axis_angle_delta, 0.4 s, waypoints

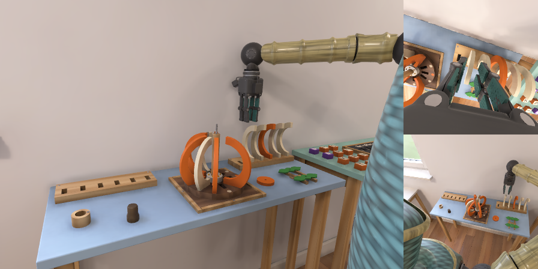R 761 -389 192, -1 0 -100, -15 -99 0, 28. Camera 106 321 348, 78 -58 -24, -59 -81 3

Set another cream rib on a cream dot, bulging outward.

position: 0.0 -0.1 -5.1; rotation: -0.09 -0.69 -0.72 0.7
